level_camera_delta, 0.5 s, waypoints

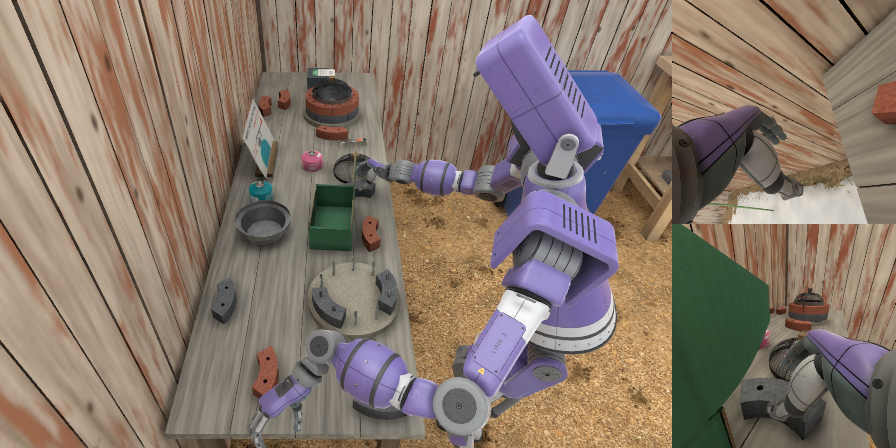R 93 1048 1409, -61 79 10, -14 -23 96, 59, tips 15 10 124, 21 84 125, 4 84 126, -12 84 122. L -118 1006 448, -1 91 -41, 92 16 35, 69, tips 15 -5 124, 21 -89 126, 4 -89 125, -12 -89 122. Base. Camera 1109, 0 67 74, 100 -1 0

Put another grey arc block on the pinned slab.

R493536499500500500484t500508500i500490500m500490500r500490500 L500500500500500500501t500500500i500500500m500500500r500500500 B500500500
